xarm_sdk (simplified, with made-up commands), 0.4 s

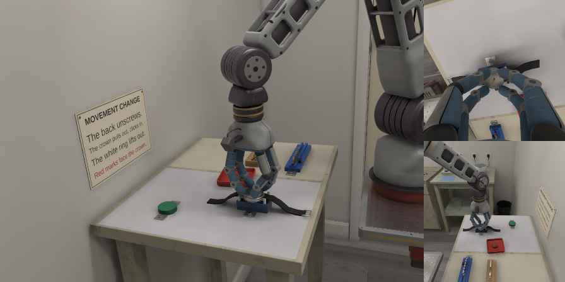R 621 314 51, 0 -1 -100, 98 -20 0, 12, tips 19 -13 146, 18 15 147, -18 15 147, -18 -17 147. Camera 388 1004 417, 39 -86 -33, -92 -39 -9
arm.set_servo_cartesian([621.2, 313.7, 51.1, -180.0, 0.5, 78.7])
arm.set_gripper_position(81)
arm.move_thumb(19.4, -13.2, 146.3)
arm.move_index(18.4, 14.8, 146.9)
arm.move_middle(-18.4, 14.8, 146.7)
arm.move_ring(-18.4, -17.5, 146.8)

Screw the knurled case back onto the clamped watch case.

arm.set_servo_cartesian([620.2, 312.8, 50.1, -180.6, 0.5, 31.6])
arm.set_gripper_position(0)
arm.move_thumb(18.7, -0.9, 140.7)
arm.move_index(18.4, -5.9, 137.6)
arm.move_middle(-18.4, -4.8, 137.7)
arm.move_ring(-18.4, 4.9, 137.5)
